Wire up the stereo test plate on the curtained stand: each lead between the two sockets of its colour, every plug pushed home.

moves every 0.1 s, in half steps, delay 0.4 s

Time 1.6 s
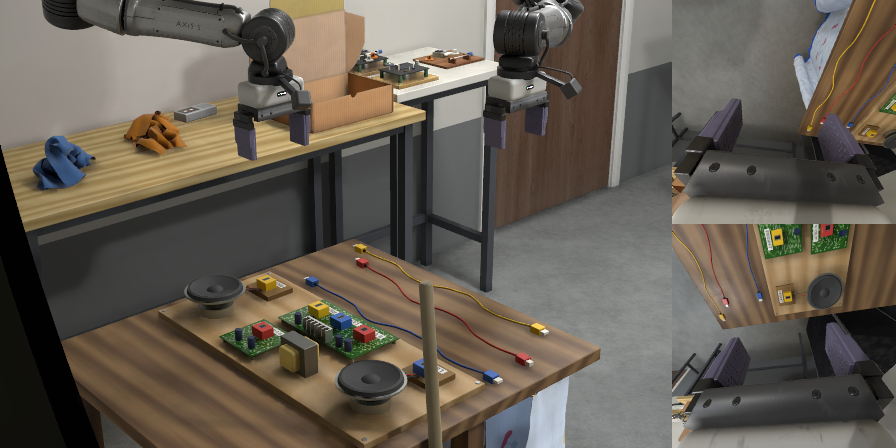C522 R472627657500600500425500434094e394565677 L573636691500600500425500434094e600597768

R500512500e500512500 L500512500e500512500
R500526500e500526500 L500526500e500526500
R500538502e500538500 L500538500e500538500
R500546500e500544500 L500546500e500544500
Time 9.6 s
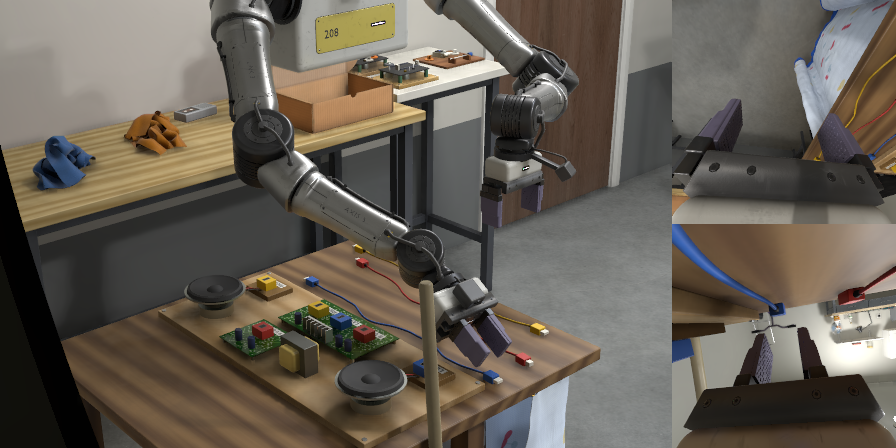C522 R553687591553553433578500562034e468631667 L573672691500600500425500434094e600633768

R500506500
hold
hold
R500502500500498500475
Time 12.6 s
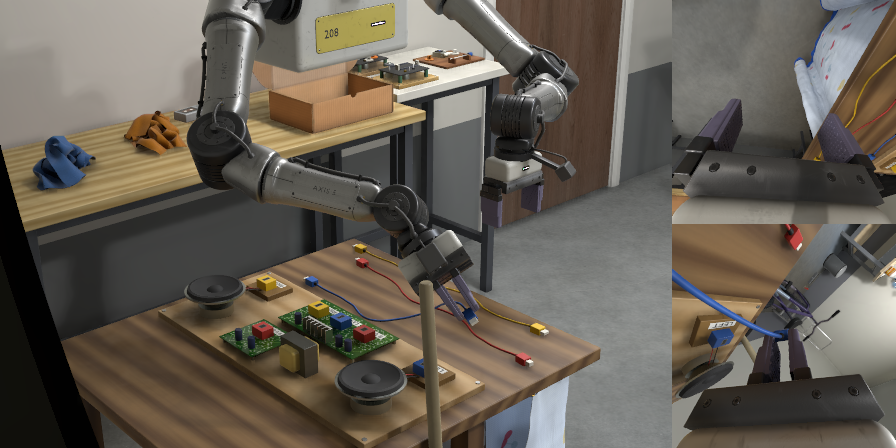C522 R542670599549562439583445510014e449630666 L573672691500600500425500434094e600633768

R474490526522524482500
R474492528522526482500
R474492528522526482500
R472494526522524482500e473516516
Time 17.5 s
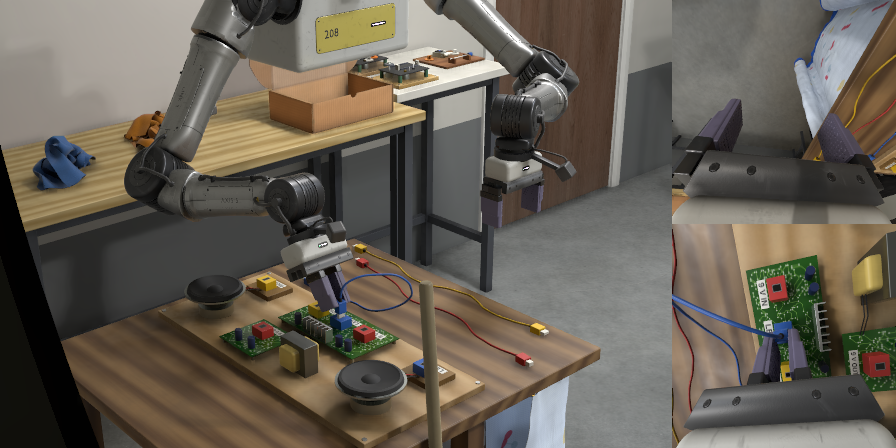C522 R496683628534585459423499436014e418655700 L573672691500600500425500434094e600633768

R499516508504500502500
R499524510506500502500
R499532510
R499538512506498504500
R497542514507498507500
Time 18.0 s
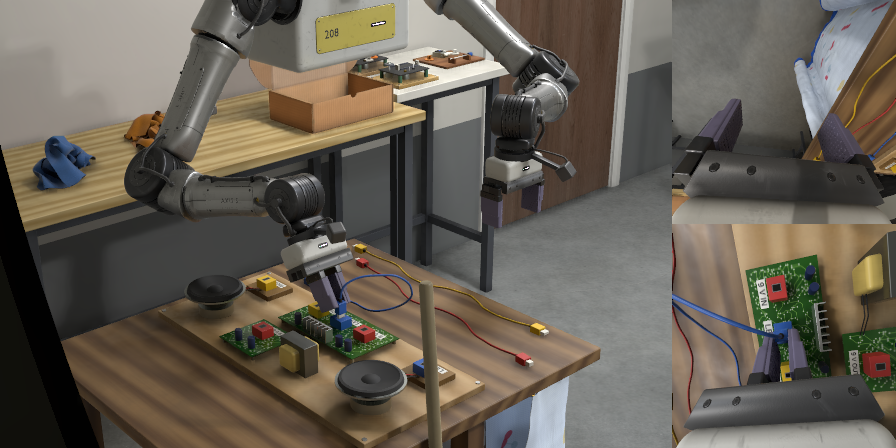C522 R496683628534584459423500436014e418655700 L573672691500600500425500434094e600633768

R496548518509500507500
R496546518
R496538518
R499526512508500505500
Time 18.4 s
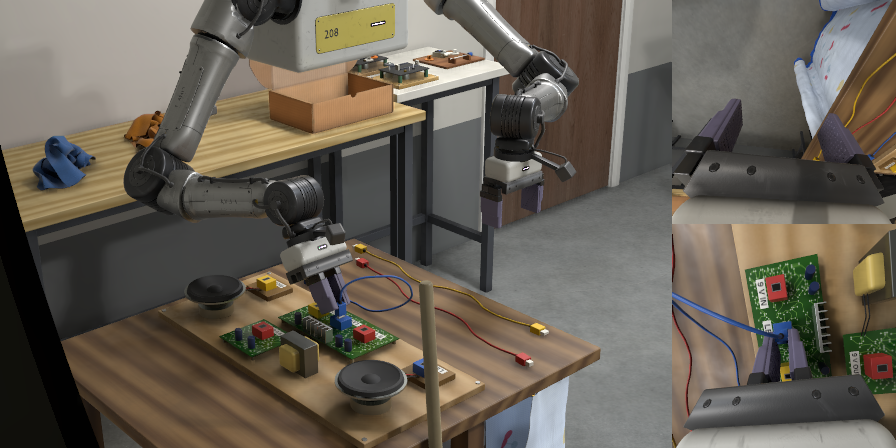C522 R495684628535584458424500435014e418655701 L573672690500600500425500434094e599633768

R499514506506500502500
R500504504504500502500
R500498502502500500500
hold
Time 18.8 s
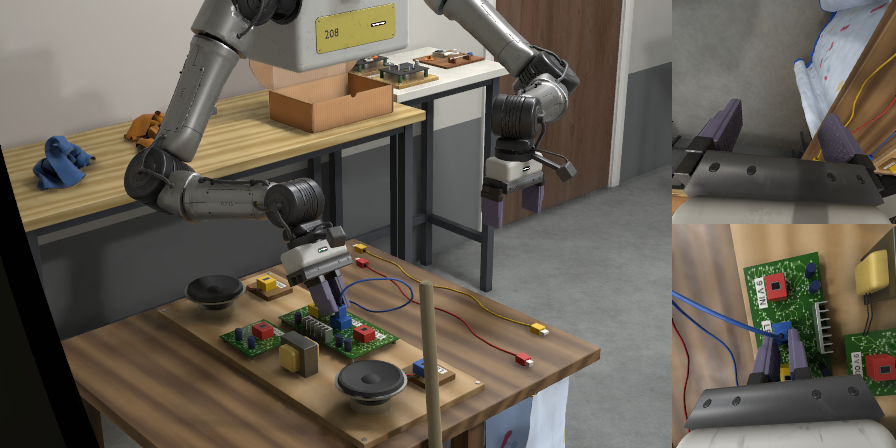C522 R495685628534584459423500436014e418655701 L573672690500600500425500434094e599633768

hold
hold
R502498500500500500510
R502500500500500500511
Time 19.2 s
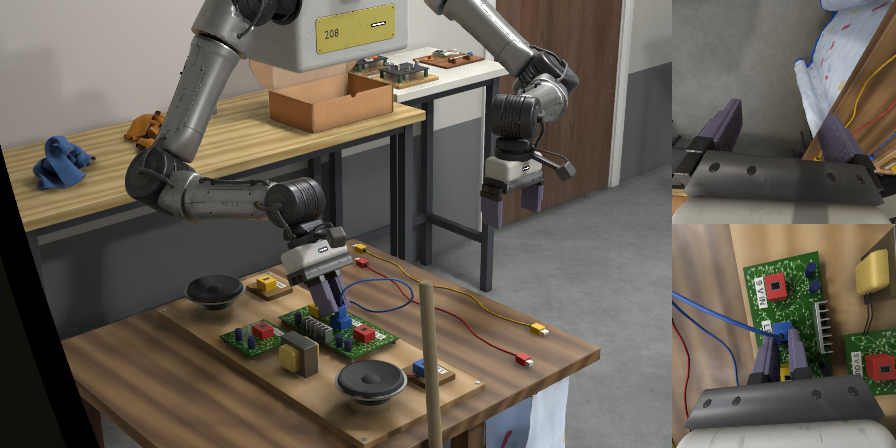C522 R495685628534585459423500436014e418655700 L573672691500600500425500434094e600633768

hold
hold
hold
R498500502500500500509
R496494504
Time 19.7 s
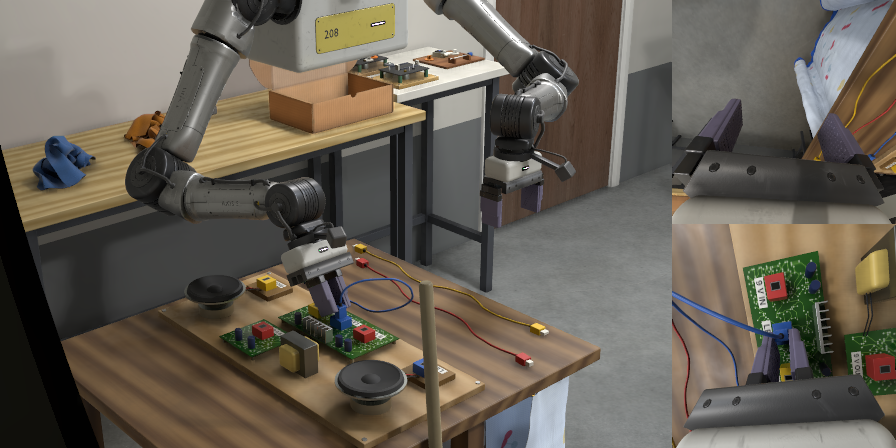C522 R496685628534585459423500436024e418655700 L573672691500600500425500434094e600633768

R493486507
R489470515504500502500
R484458525508500505500
R483450531515500513500
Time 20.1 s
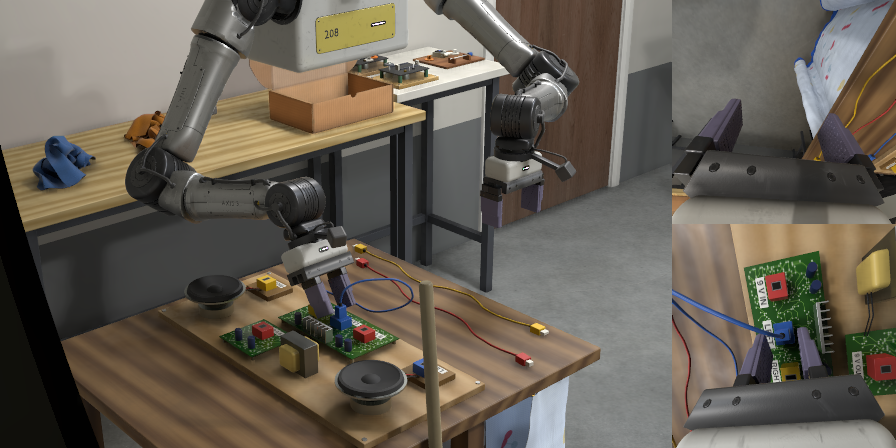C522 R495685629534585459423500436034e418655700 L573672691500600500425500434094e600633768

R485448535524500520500
R487448537530500523500
R486450541532500525500
R486454547532500525500e506460450
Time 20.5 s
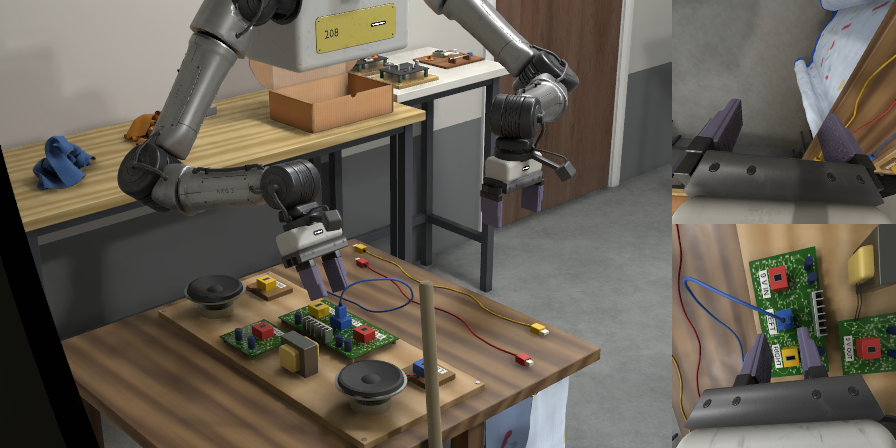C522 R492677634530589464423500436034e414652698 L573672691500600500425500434094e600633768

R488460549532500525500e497446446
R488468551532500525500e494444447
R489474553532500525500e498448454
R489482557532500525500e501454460
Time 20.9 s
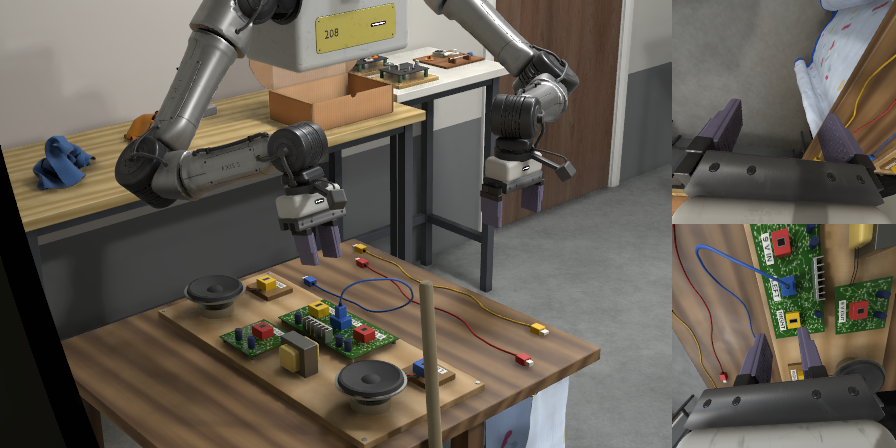C522 R489666643514598485423501436034e416645689 L573672691500600500425500434094e600633768

R489490559532500525500e505460466
R489500559532500525500e508470475
R491510557532500525500e510474477
R491520553530502525500e512478479
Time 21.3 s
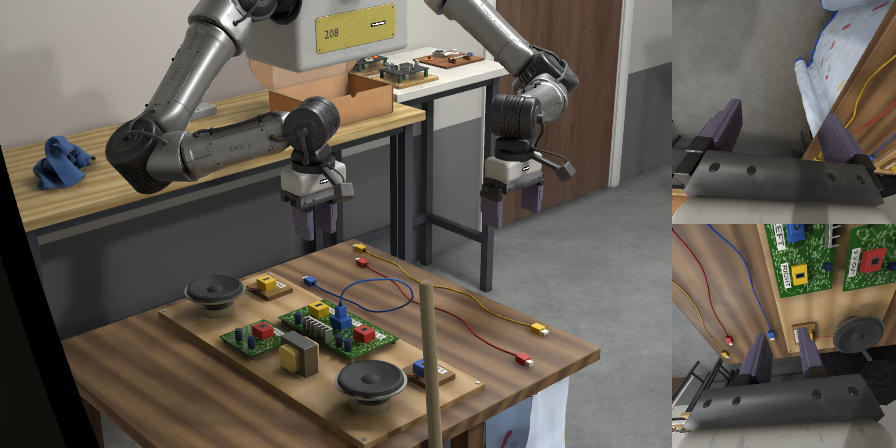C522 R487660654495600508423501436034e415634679 L573672691500600500425500434094e600633768

R492528549530502527500e516484481
R492536544532500525500e519490484
R495544538532500525500e525498486
R495552530530500525500e531504489
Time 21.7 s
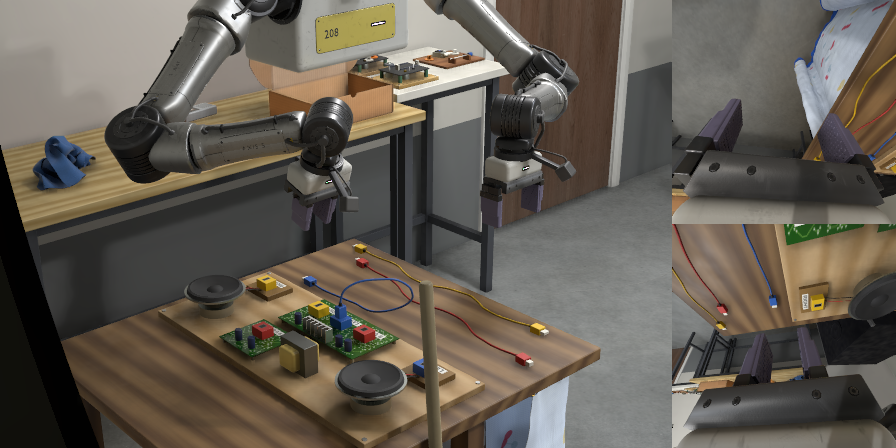C522 R485662666477593529422501437034e417629674 L573672691500600500425500434094e600633768

R498556522528500524500e537506489
R501552512528500524500e543502486
R501542506528500522500e548496480
R502530502524500520500e546492480
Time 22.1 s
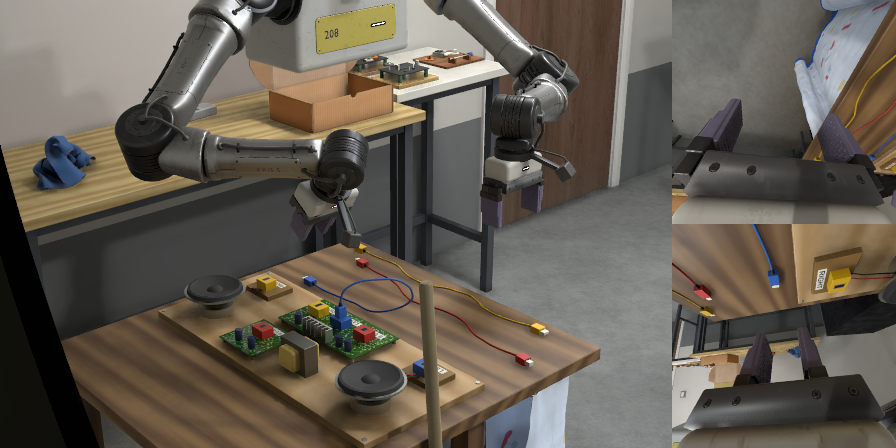C522 R483671675461578549422501437034e422628671 L573672691500600500425500434094e600633768

R500520498519500516500e538490483
R500510498511500509500e521494492
Re508498497
hold
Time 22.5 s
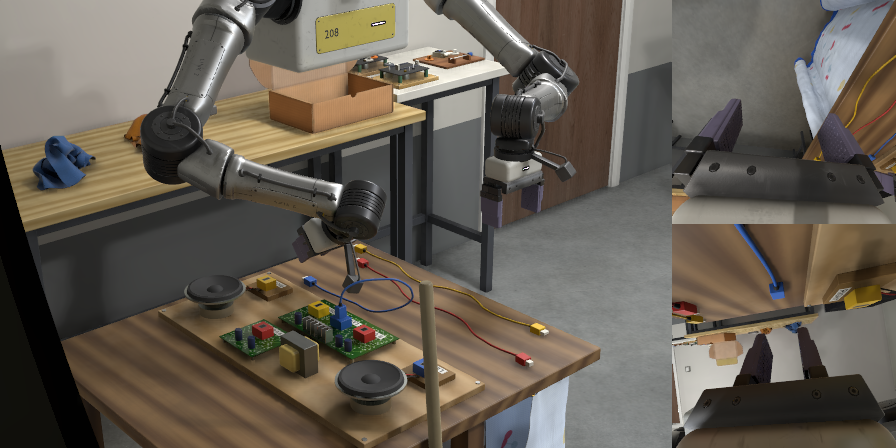C522 R483681677449558563422500437034e432627667 L573672691500600500425500434094e600633768

hold
R500504500498502500491
R500512502500504500500e500496498
R498524502500506500500e504492494
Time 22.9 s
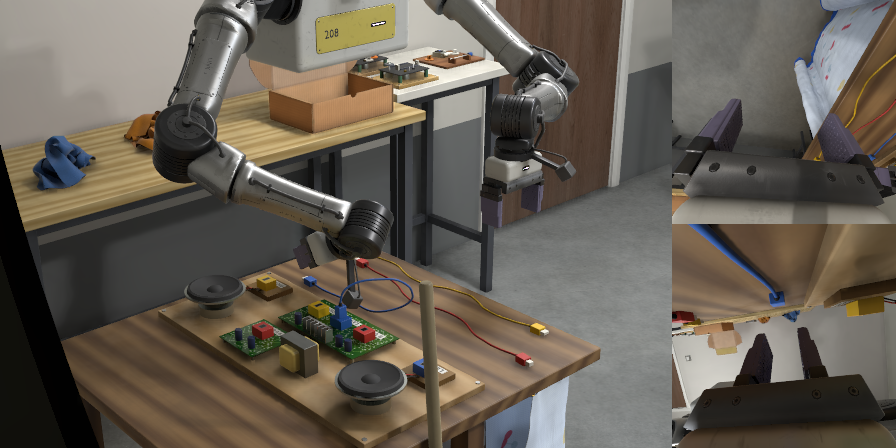C522 R483682676447553566422500437034e435627666 L573672691500600500425500434094e600633768

R498534502500506500500e508492495
R498534500500506500500e512494495
R500530500e512494495
R500522500500502500500e510494495
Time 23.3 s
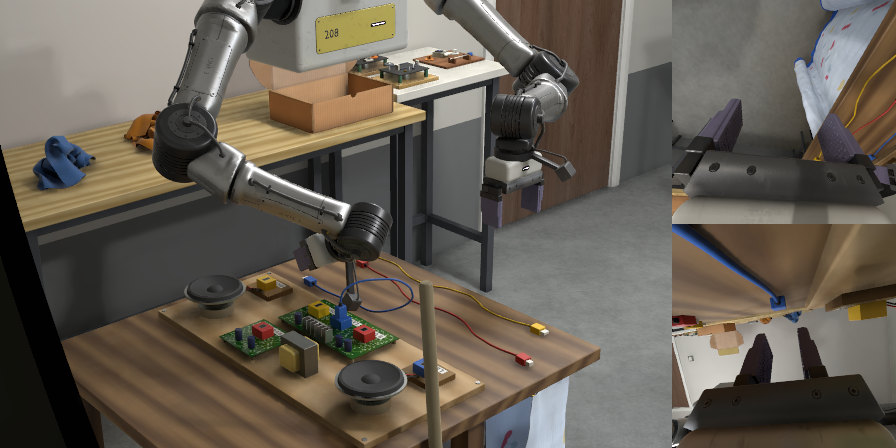C522 R483684677449553567420500439026e435626666 L573672691500600500425500434094e600633768

R500514500e508494495
hold
hold
hold
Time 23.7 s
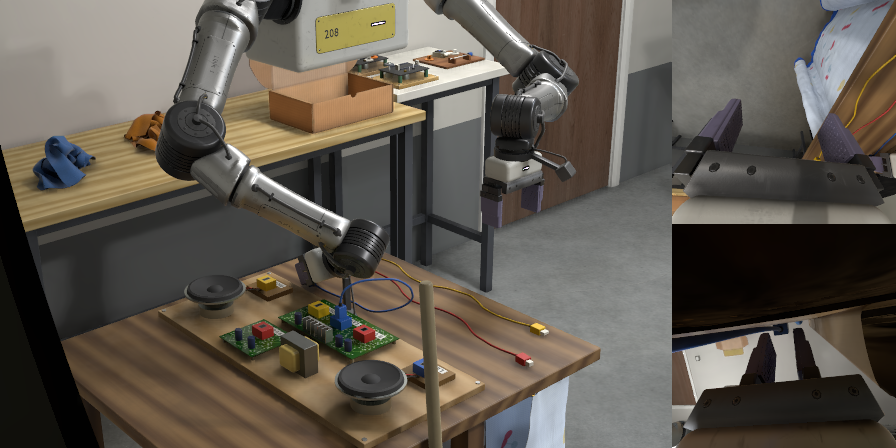C522 R483691677451553569419500442025e438625664 L573672691500600500425500434094e600633768

R500502500498500500475
hold
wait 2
R498500498500500500500
hold
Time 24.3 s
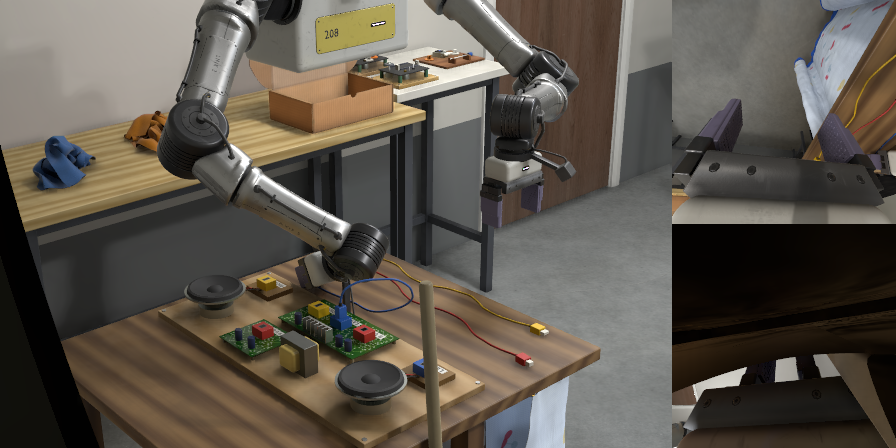C522 R483692677451553569419500442025e439624664 L573672691500600500425500434094e600633768

R500494498
R502482498
R507462491496500498500
R514440479493500493500
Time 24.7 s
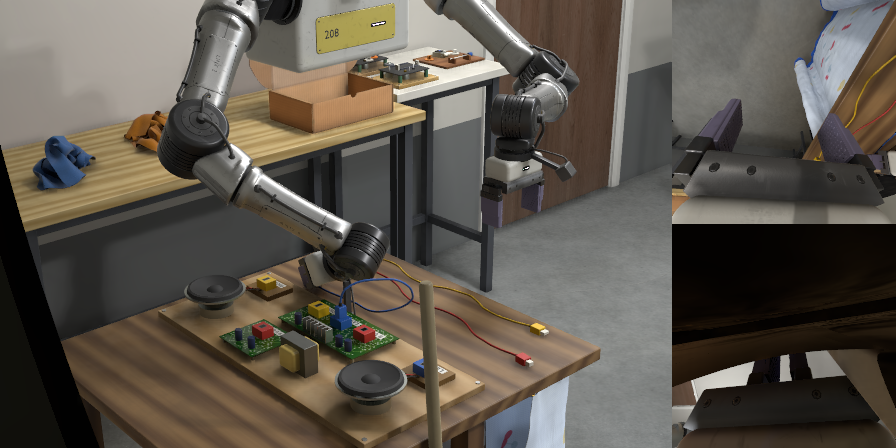C522 R483692677451553569419500442014e439624664 L573672691500600500425500434094e600633768

R525428464485500487500e492444477
R534428453478500480500e492438477
R543436443472500476500e496448482
R547448438470500475500
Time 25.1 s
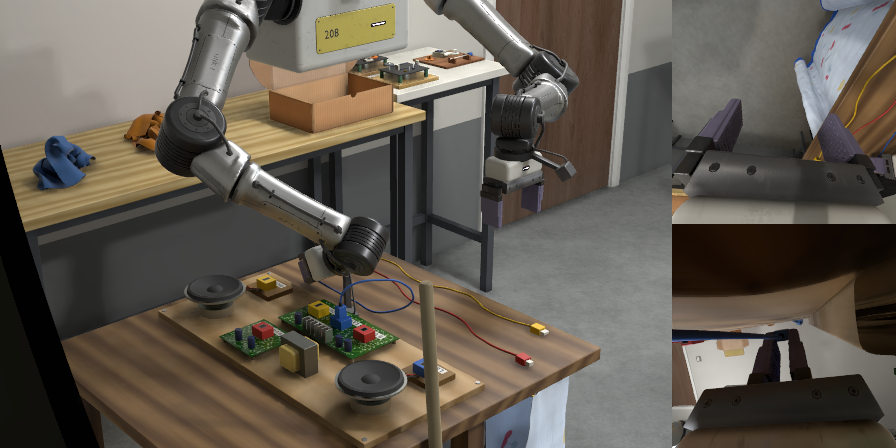C522 R484686675451555568419500442014e437620662 L573672691500600500425500434094e600633768

R550458432470500475500
R554464426470500475500
R557474423470500475500
R557482423470498475500
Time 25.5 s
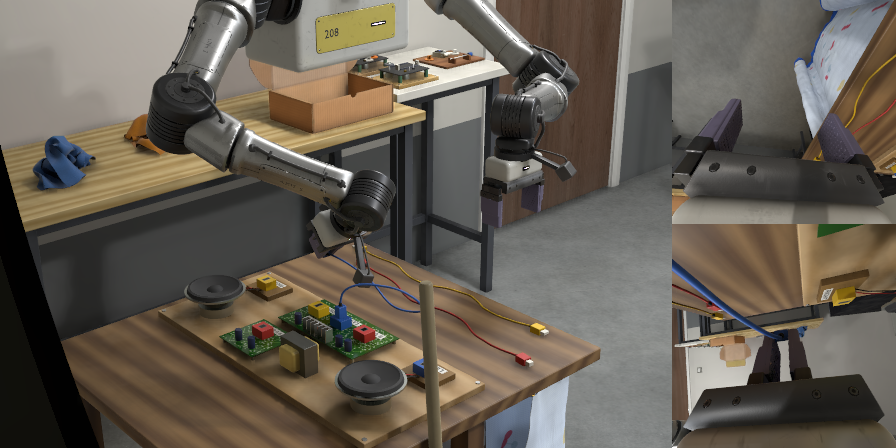C522 R492671665461573557419502442014e436609658 L573672691500600500425500434094e600633768

R557488421468498475500
R557494419468500475500
R557500417468500475500
R555506416468498475500
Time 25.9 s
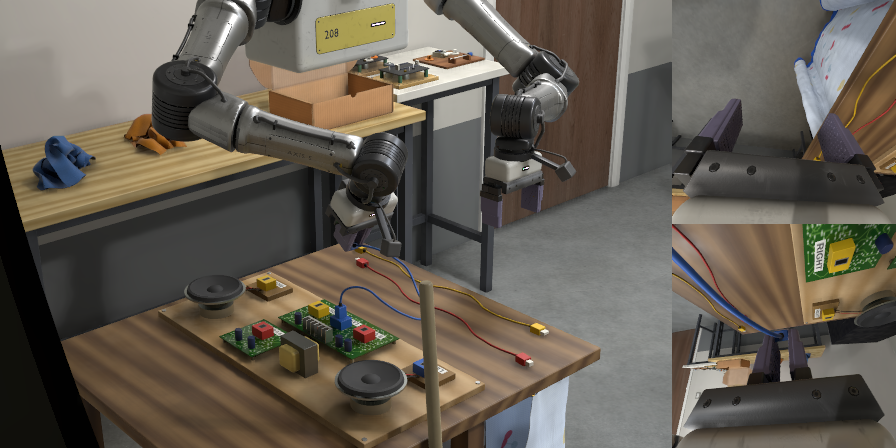C522 R503665649476589539419504441014e440605657 L573672691500600500425500434094e600633768

R553512416468498477500
R551518416468498477500
R545524416466498475500
R539528415466500475500
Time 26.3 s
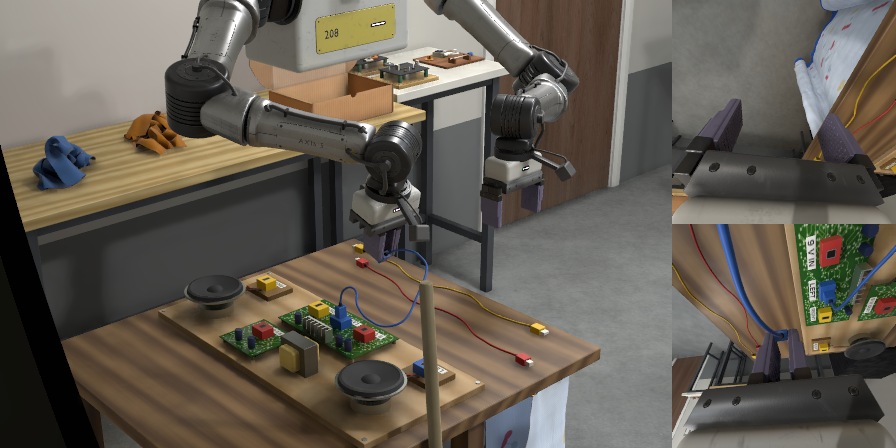C522 R516663631493598517421504439014e446605656 L573672691500600500425500434094e600633768

R529532416468500477500
R519536417468498477500
R504538426466498477500e498518506
R489534439466500477500
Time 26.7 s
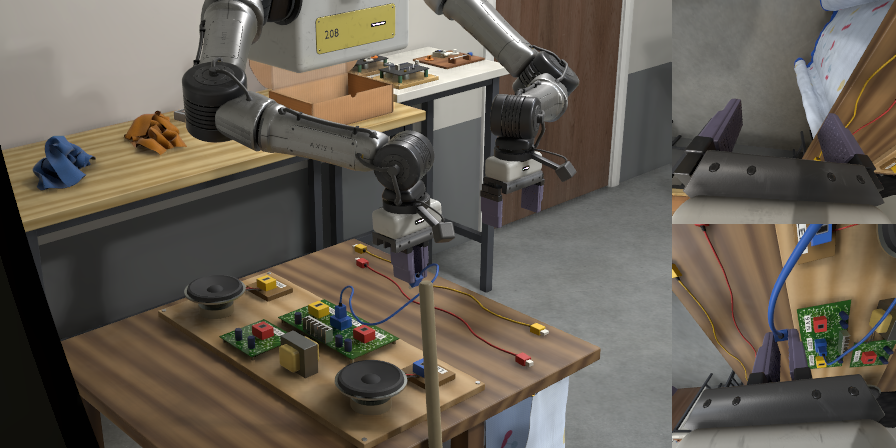C522 R526667613510599493422504437014e452608656 L573672691500600500425500434094e600633768

R480526454472500480500
R480518472479500484500
R487510489487500491500
hold
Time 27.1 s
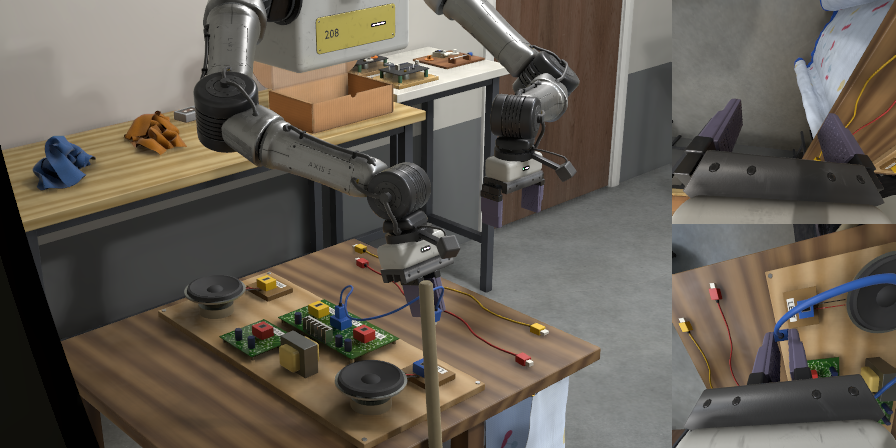C522 R529674596526592470423501436014e453612657 L573672691500600500425500434094e600633768

R498504500
hold
hold
R500500500
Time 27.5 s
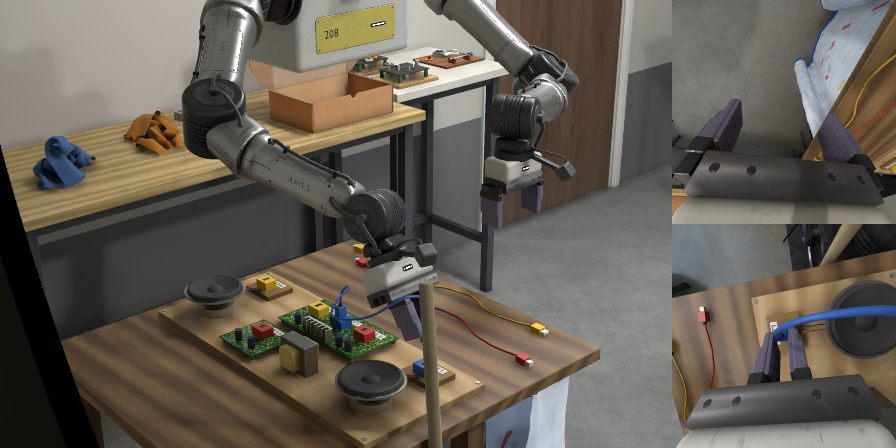C522 R526677591535584458423500436014e448614658 L573672691500600500425500434094e600633768

hold
R500508500502498502500
R498518502
R498522502502500502500
R498520500
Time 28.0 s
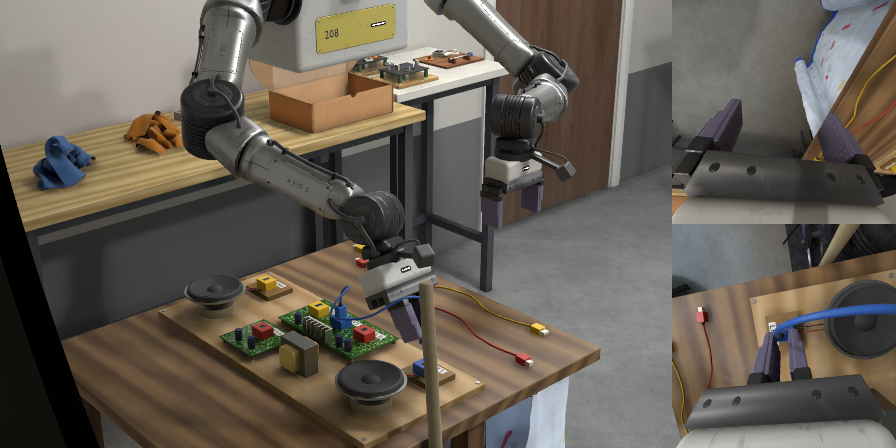C522 R526677591535584458423500436014e448614658 L573672691500600500425500434094e600633768

R500516500
R500512500
R500510502
R500508502
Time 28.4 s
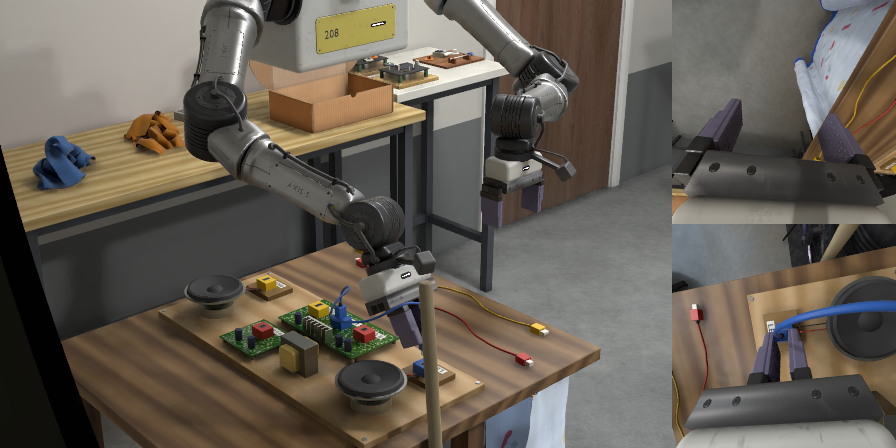C522 R526680591534585460424500435014e450616659 L573672691500600500425500434094e600633768

R500506500
R500506502502500502500
R498508502
R498510504
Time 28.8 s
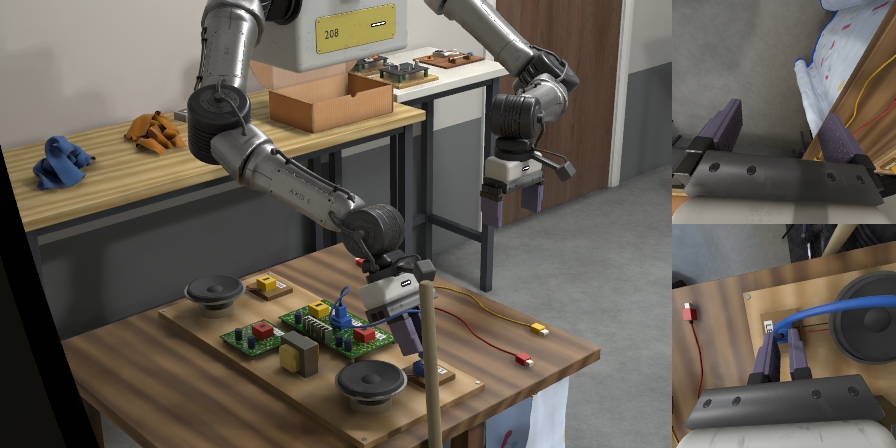C522 R526683591534585460424500435014e450617659 L573672691500600500425500434094e600633768

R498510504
hold
hold
R498516506504500502500
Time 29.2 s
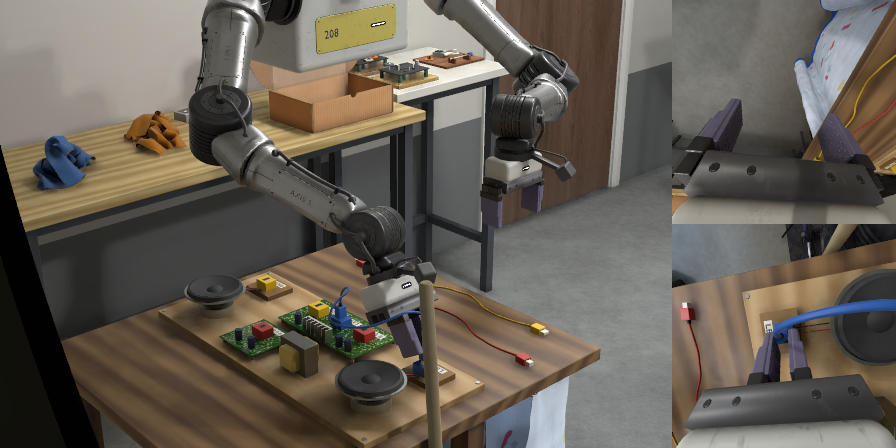C522 R526683591534585460424500435014e451617659 L573672691500600500425500434094e600633768

R497524508
R497530510
R497536512504500504500
R497540514505500506500
R495540516507500507500
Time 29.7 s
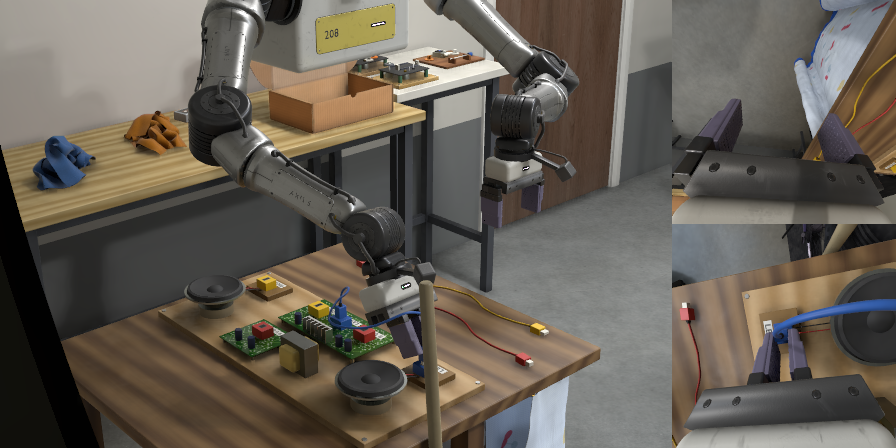C522 R526684591534585460424500436014e451618660 L573672691500600500425500434094e600633768

R494542518
R495540516
R497528512504500504500
R498514506502500502500
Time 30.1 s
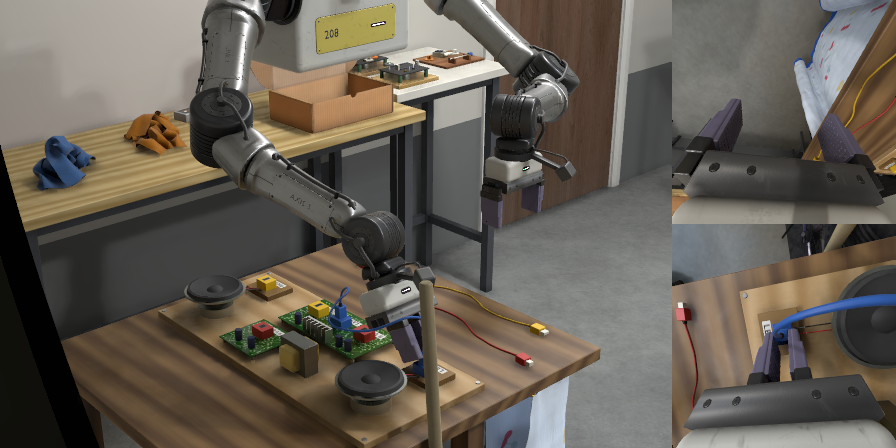C522 R526685591534585460423500436014e451619660 L573672690500600500425500434094e600633768

R500506504
R500498502502500502500
R500498500500498500500
hold
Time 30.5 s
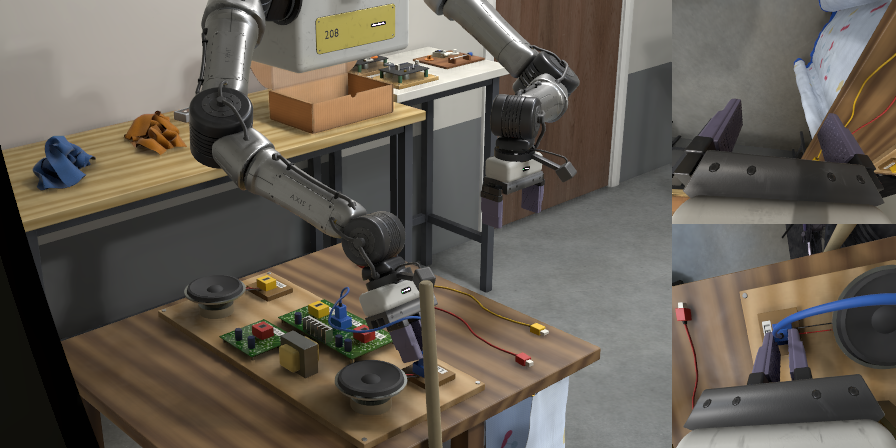C522 R526685591534585459423500436014e451619660 L573672690500600500425500434094e600633768

R500498500500500500500
hold
R500498500500500500510
R500500500500500500506
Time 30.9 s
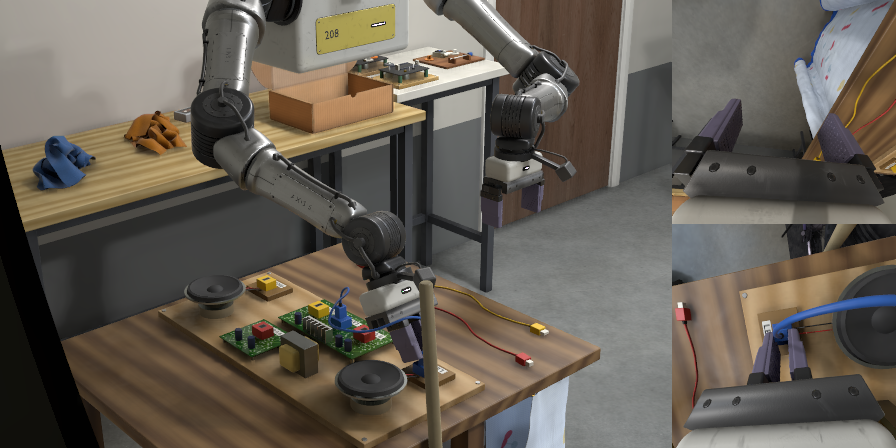C522 R526685591534585460424500436014e451619660 L573672691500600500425500434094e600633768

R500500500500500500511
hold
R500500502500500500511
R500498502
R498492504
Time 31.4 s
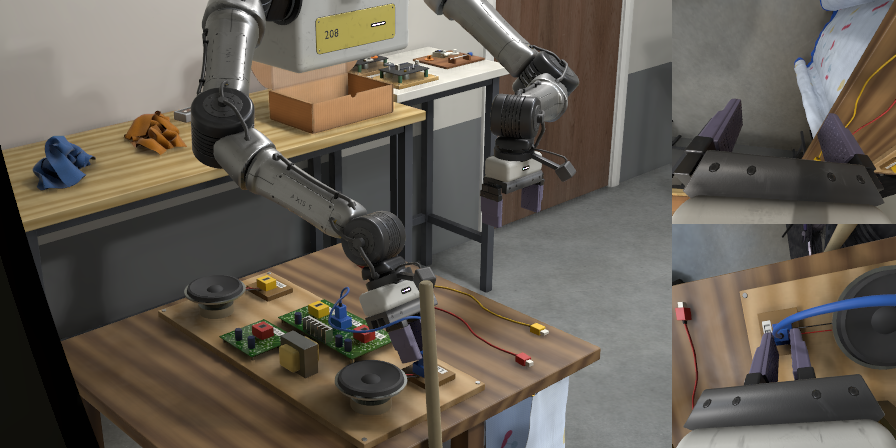C522 R526685591534585460424500435023e452618660 L573672691500600500425500434094e600633768

R493484507498498502500
R491476509496492504500
R493472509489482507500
R495468510485474511500e474474494
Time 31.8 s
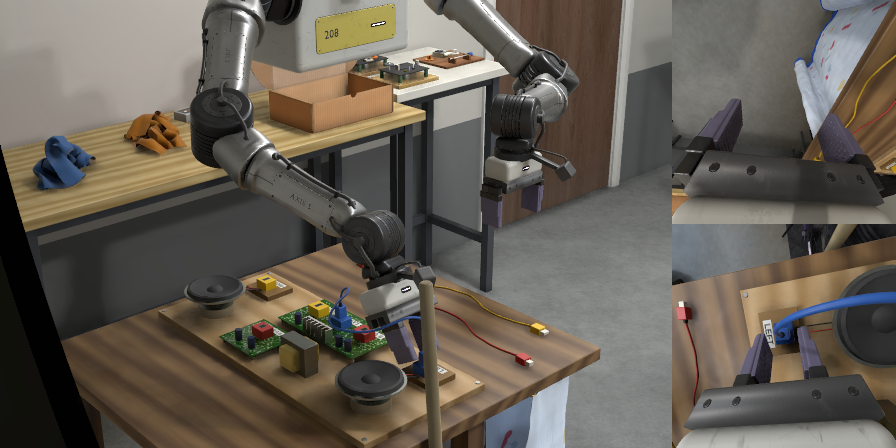C522 R526685591534585460424500435034e451618660 L573672691500600500425500434094e600633768

R499468510483470513500
R501468508481468514500
R503470506481468514500
R505468506481468514500
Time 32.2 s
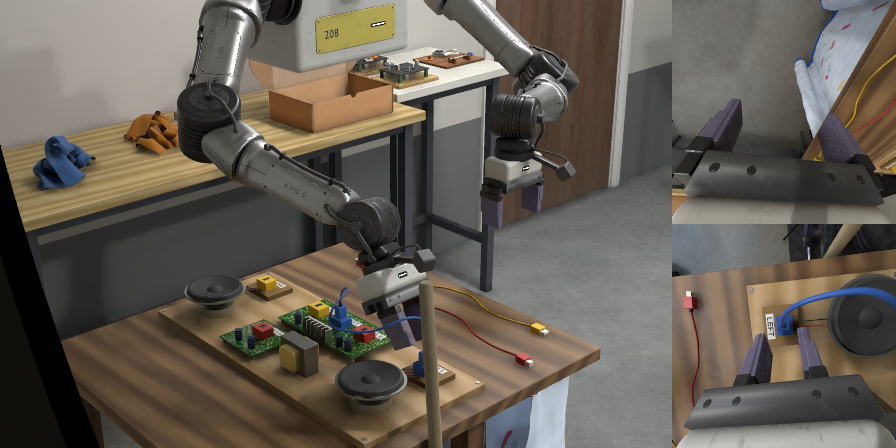C522 R524678594535584458432491427034e445614659 L573672691500600500425500434094e600633768

R509470507481468514500
R514470505481470516500
R516472505481470516500
R518470506481470516500
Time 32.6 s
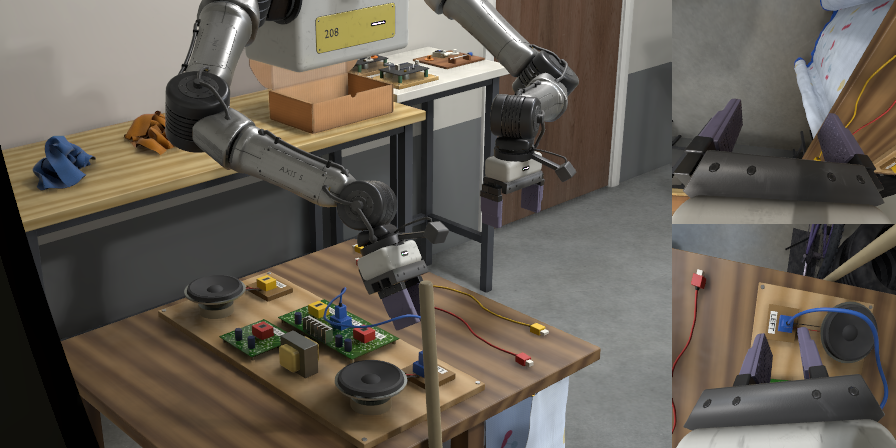C522 R525672595536581454453474416034e442610658 L573672691500600500425500434094e599632768

R518474506481470516500
R522474504481472516500
R526478504481472516500
R528478504481472516500
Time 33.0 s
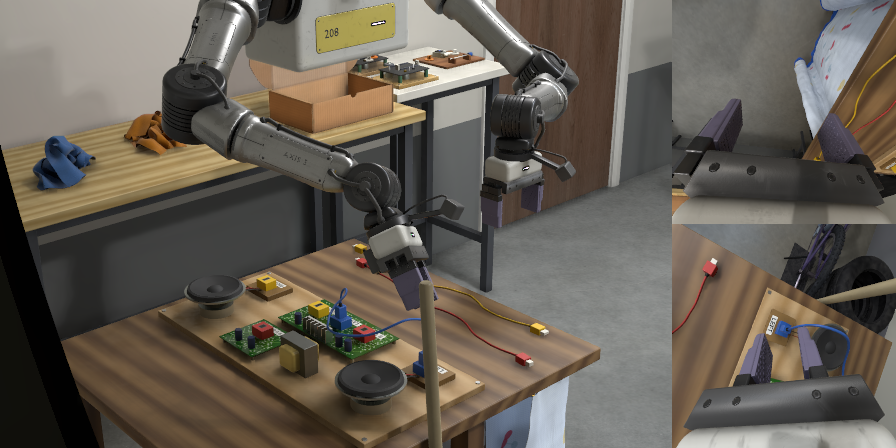C522 R528665596537579451477457413034e441607657 L573672691500600500425500434094e599632768

R528480504480470518500
R528482504480470518500
R532484505480472518500e523484494
R532490505478474518500e525484494
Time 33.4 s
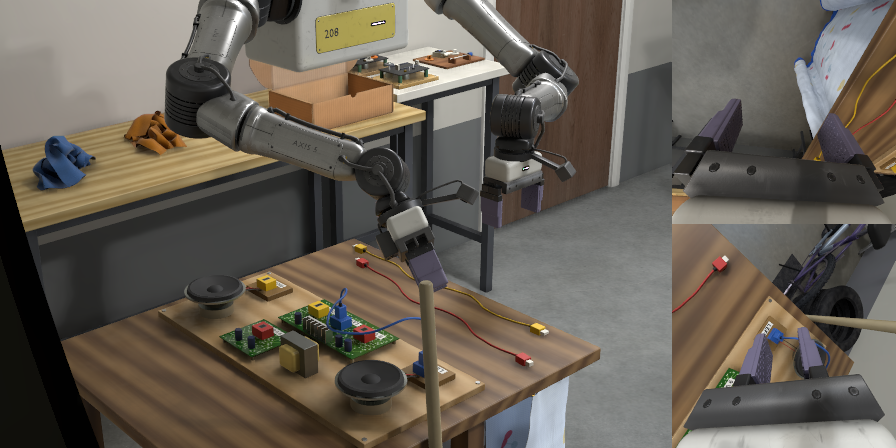C522 R533660597539576448501443418034e444604656 L573672691500600500425500434094e599632768

R534492503478472518500
R534494505480472518500
R532498505480474518500
R534500505478474520500
